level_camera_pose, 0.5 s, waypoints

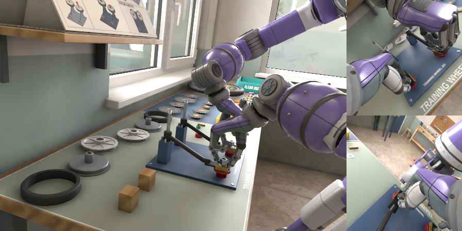R 211 291 806, -1 100 0, 100 1 -7, 15, tips 15 26 124, 15 68 125, 7 43 74, -10 40 65. L 163 291 664, 0 100 0, 83 0 -55, 15, tips 15 -26 124, 15 -68 125, 6 -43 74, -10 -40 66. Base. Camera 349, 3 27 96, 99 -10 0
R553573452499600500600501493015t500500500i500500500m500500500r500500500 L541573416500600500583500445015t500500500i500500500m500500500r500500500 B500500500

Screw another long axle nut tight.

R553573452500600500600500492006t500506500i500491500 L541573416500600500582500443006t499493500i500508500r500500499 B499500500
